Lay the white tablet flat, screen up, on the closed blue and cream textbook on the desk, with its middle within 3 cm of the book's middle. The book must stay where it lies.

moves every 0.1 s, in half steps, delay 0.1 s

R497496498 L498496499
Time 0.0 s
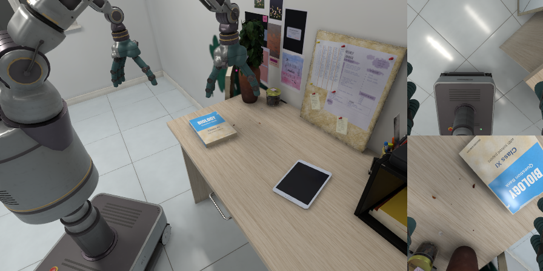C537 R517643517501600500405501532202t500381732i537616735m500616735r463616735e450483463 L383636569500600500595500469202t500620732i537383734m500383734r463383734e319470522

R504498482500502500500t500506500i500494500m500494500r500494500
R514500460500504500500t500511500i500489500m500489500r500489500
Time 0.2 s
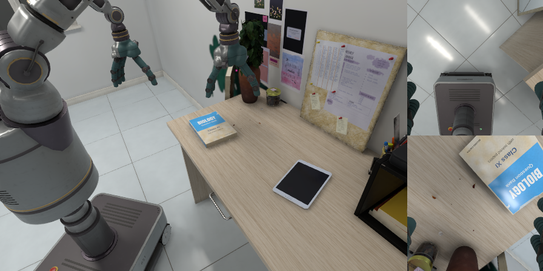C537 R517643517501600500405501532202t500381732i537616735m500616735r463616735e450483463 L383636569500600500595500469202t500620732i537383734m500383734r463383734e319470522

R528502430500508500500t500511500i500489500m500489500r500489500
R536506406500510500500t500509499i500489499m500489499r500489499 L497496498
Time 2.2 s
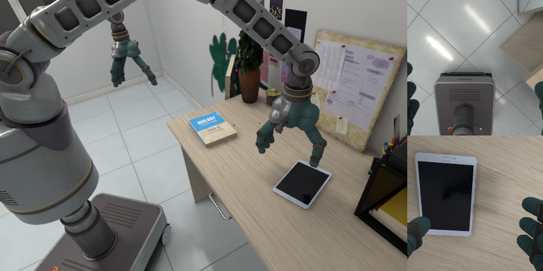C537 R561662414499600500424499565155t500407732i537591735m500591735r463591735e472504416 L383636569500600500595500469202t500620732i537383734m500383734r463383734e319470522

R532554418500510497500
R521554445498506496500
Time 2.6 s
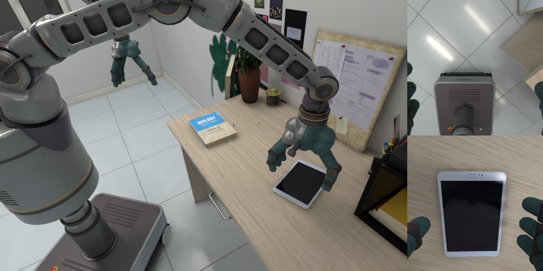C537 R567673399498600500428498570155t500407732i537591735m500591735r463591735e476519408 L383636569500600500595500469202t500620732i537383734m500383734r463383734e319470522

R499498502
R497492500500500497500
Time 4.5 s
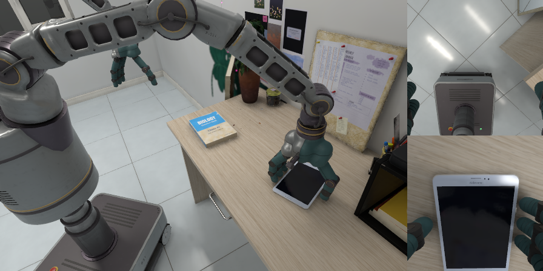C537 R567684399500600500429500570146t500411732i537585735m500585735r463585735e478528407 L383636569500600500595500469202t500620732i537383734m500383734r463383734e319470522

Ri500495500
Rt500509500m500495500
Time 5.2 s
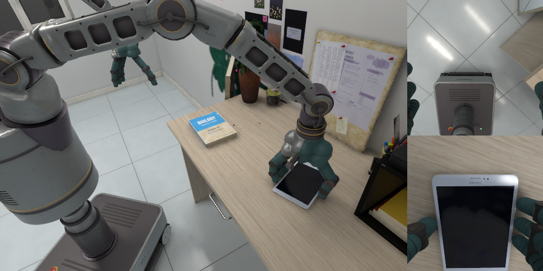C537 R567684399500600500429500570132t500419732i537580735m500580735r463580735e478528407 L383636569500600500595500469202t500620732i537383734m500383734r463383734e319470522

Rt500506500i500496500m500496500r500496500
Rt500503500i500498500m500498500r500498500
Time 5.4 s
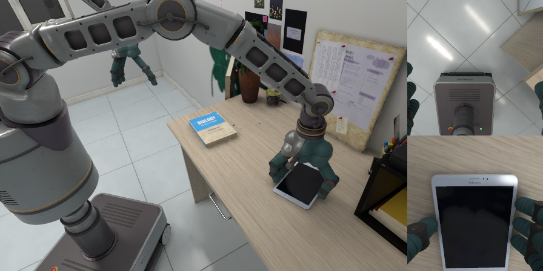C537 R567684399500600500429500570130t500420732i537578734m500578735r463578735e478528407 L383636569500600500595500469202t500620732i537383734m500383734r463383734e319470522

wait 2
R485502493
R474502487502502501500
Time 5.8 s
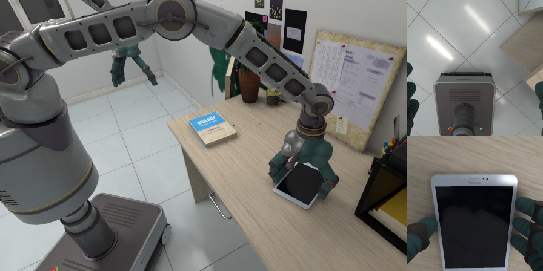C537 R567684399500600500429500570130t500419732i537578734m500578735r463578735e478528407 L383636569500600500595500469202t500620732i537383734m500383734r463383734e319470522

R456502478
R440504473502504501500
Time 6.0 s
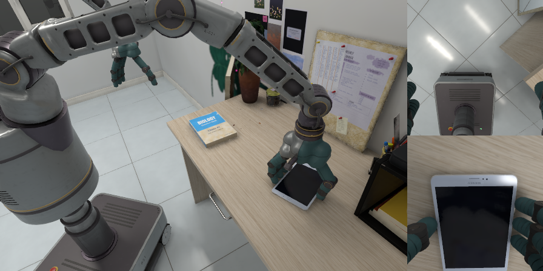C537 R565684397500600501429500571131t500419732i537578734m500578735r463578735e478527406 L383636569500600500595500469202t500620732i537383734m500383734r463383734e319470522

R422504463502504501500e490458487
R408504458500506503500e487454484
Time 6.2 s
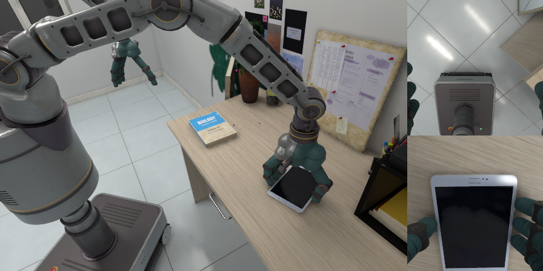C537 R559684395500600501430500571130t500419732i537578734m500578735r463578735e477522404 L383636569500600500595500469202t500620732i537383734m500383734r463383734e319470522

R401504452500506503500
R399504453500506503500
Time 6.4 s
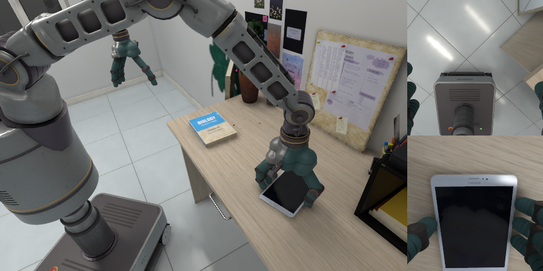C537 R551684391500600501431500573130t500419732i537578734m500578734r463578735e475516403 L383636569500600500595500469202t500620732i537383734m500383734r463383734e319470522

R399504450500504503500
R399504453500504503500
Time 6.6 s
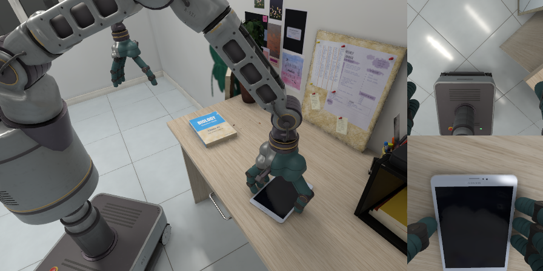C537 R541684386501600501433500574130t500419732i537578734m500578734r463578735e473510400 L383636569500600500595500469202t500620732i537383734m500383734r463383734e319470522

R396504451500506503500
R398504452
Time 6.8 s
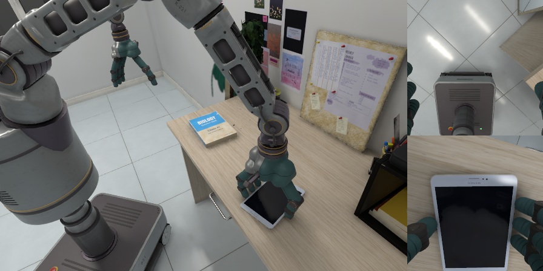C537 R532684382501600501434500575131t500419732i537578734m500578734r463578735e471505396 L383636569500600500595500469202t500620732i537383734m500383734r463383734e319470522

R399504450500504503500
R401504452500504503500
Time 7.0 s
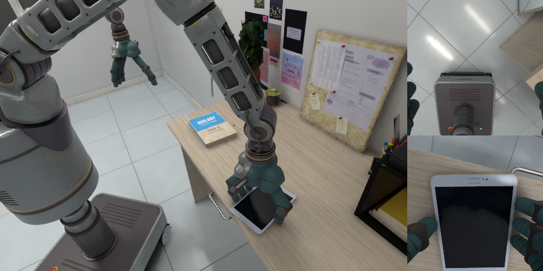C537 R521684376501600501436500577130t500419732i537578734m500578734r463578735e467499391 L383636569500600500595500469202t500620732i537383734m500383734r463383734e319470522

R408504458500506503500
R420506462
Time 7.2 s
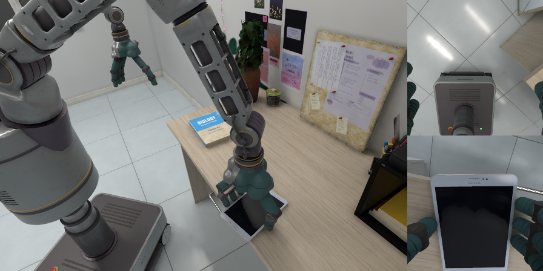C537 R514684373501600501437500577131t500419732i537578734m500578734r463578735e466497388 L383636569500600500595500469202t500620732i537383734m500383734r463383734e319470522

R437504470
R452504477t500503500i500499500m500499500r500499500
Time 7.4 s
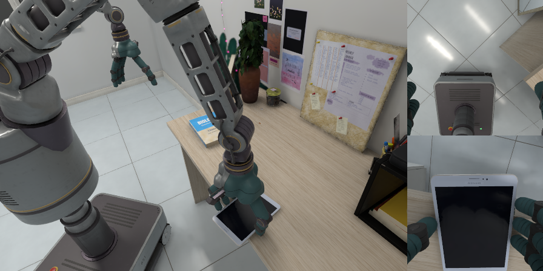C537 R507684369501600501438500578131t500419732i537578734m500578734r463578735e464495385 L383636569500600500595500469202t500620732i537383734m500383734r463383734e319470522

R470504486t500501500e498506483
Rt500499500i500501500m500501500r500501500
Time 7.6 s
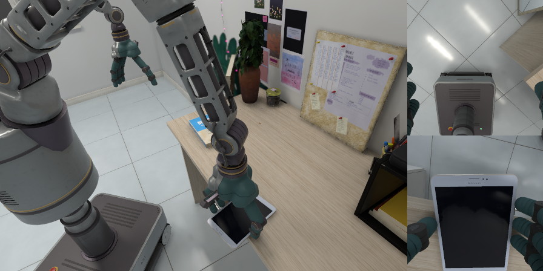C537 R504684368501600501438500578131t500419732i537578734m500578734r463578735e462494382 L383636569500600500595500469202t500620732i537383734m500383734r463383734e319470522

Rt500499500i500502500r500502500
Rt500498500i500503500m500502500r500503500
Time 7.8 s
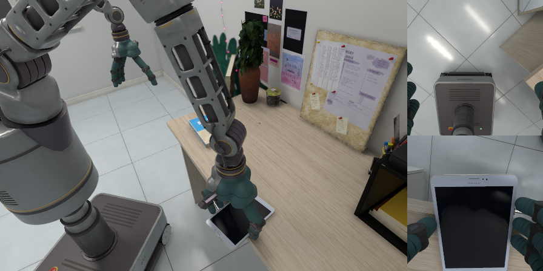C537 R503684367500600501438500578132t500418731i537579734m500579734r463578735e462493381 L383636569500600500595500469202t500620732i537383734m500383734r463383734e319470522

Rt500497500i500503500m500503500r500504500
Rt500493500i500506500m500506500r500507500
R494504498t500488500i500509500m500510500r500513500
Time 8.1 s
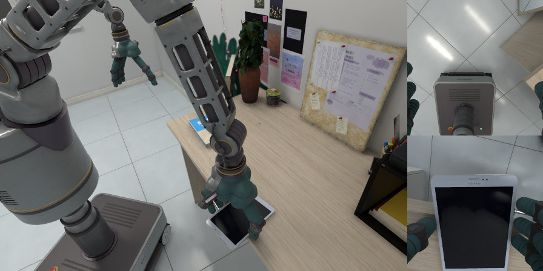C537 R503684367500600501438500578135t500417731i537581734m500581734r463580734e462493381 L383636569500600500595500469202t500620732i537383734m500383734r463383734e319470522

R494504498t500487500m500508500r500513500
Rt500489500r500511500
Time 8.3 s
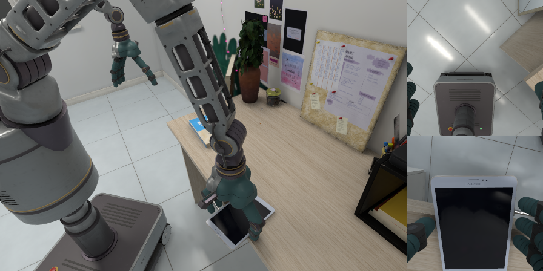C537 R503684367500600501438500578143t500413731i537585734m500585734r463585735e462493381 L383636569500600500595500469202t500620732i537383734m500383734r463383734e319470522

Rt500492500r500507500
Rt500495500
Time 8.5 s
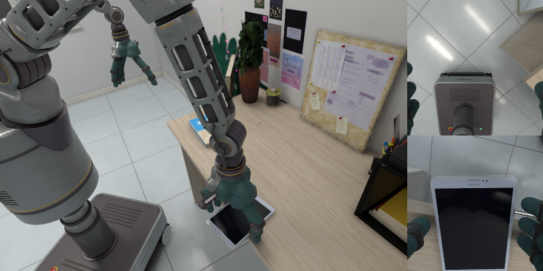C537 R502684367500600500438500578155t500406732i537589734m500589734r463593735e462493381 L383636569500600500595500469202t500620732i537383734m500383734r463383734e319470522

R489500494t500497500r500501500
R477494481500500500500t500499500
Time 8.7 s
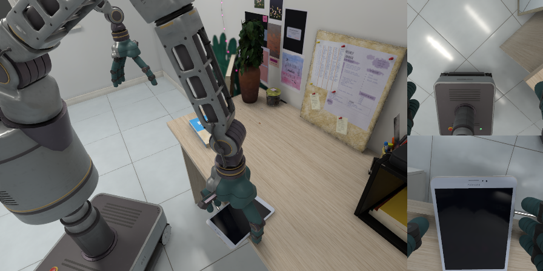C537 R502684367500600500438500578157t500404732i537589734m500589734r463595735e462493381 L383636569500600500595500469202t500620732i537383734m500383734r463383734e319470522

R465494470t500502500
R461496466t500505500r500496500e486498463
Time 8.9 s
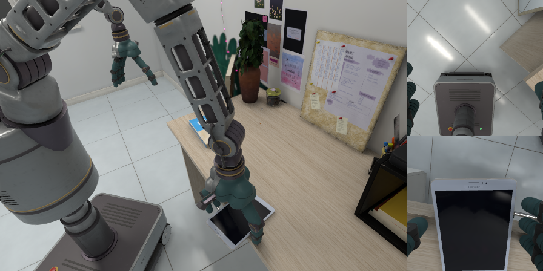C537 R501684366500600500438500578158t500402732i537589734m500589734r463595735e462493381 L383636569500600500595500469202t500620732i537383734m500383734r463383734e319470522

R470504474r500495500e492508468
R484512488r500495500e502518481
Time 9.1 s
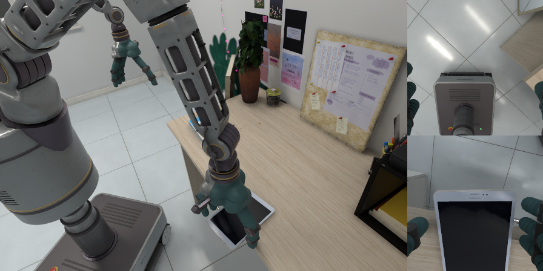C537 R497684362500600500438500578156t500404731i537589734m500589734r463594735e460492377 L383636569500600500595500469202t500620732i537383734m500383734r463383734e319470522

R494514498t500504501i500498500m500498500r500499500e508520493
R499508502t500501500i500500501m500501500r500498500e507514501
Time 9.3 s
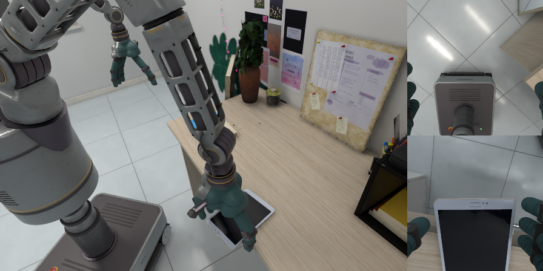C537 R495686361500600500438500578154t500407731i537589734m500589734r463591734e460494374 L382636569500600500595500469202t500620732i537383734m500383734r463383734e319470522

Rm500501500e506508502
Ri500501500m500501500
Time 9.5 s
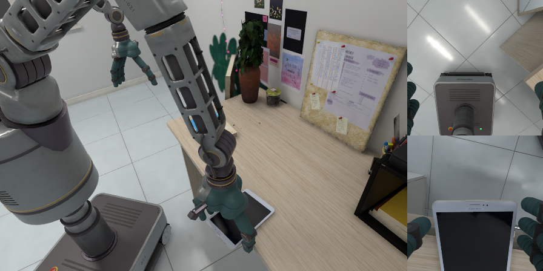C537 R495687361500600500438500578152t500408732i537589734m500589734r463591734e460494374 L383636569500600500595500469202t500620732i537383734m500383734r463383734e319470522

R497494498
Rt500503500i500499499m500497500r500497500
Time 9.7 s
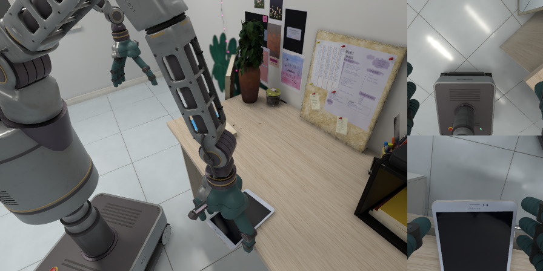C537 R496687361500600500438500578153t500408732i537589735m500589735r463590734e460494374 L383636569500600500595500469202t500620732i537383734m500383734r463383734e319470522

Rt500508500i500493500m500491500r500491500
Rt500512500i500488500m500488500r500488500
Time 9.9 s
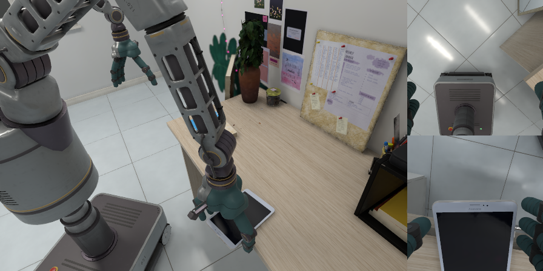C537 R495687361500600500438500578150t500409732i537588734m500588734r463588734e460494374 L383636569500600500595500469202t500620732i537383734m500383734r463383734e319470522

Ri500488500m500489500r500489500
Rt500507500i500495500m500499500r500500501
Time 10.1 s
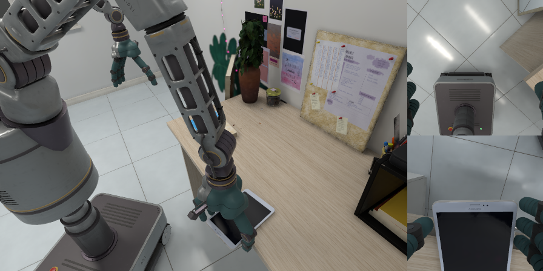C537 R495687361500600500438500578139t500414732i537583734m500582734r463582734e460494374 L383636569500600500595500469202t500620732i537383734m500383734r463383734e319470522

Rt500499501i500499500m500498500r500498500
Rt500510501i500494500m500492500r500492500
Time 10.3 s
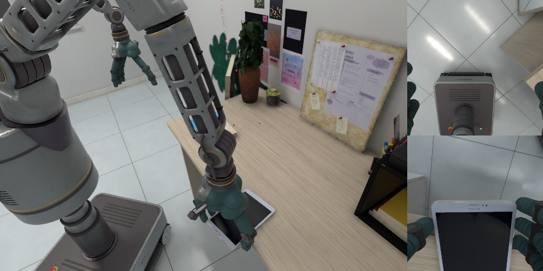C537 R495687361500600500438500578137t500415731i537580734m500581734r463581735e460494374 L383636569500600500595500469202t500620732i537383734m500383734r463383734e319470522

Rt500521501i500488500m500486500r500486500
Rt500525500i500487500m500486500r500486500
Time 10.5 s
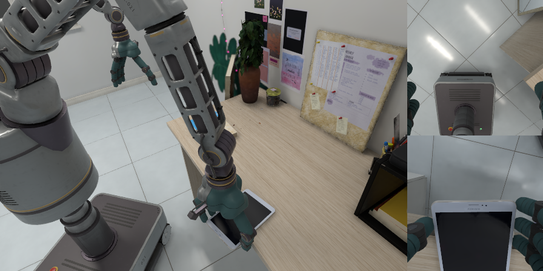C537 R495686361500600500438500578134t500416732i537578734m500578734r463579734e460494374 L383636569500600500595500469202t500620732i537383734m500383734r463383734e319470522

Rt500529499i500484500m500483500r500482500
Rt500529499i500484500m500482500
Rt500529499
Rt500528499m500483500
hold
Rt500526500i500486500m500484500r500484500
Rm500485500r500485500
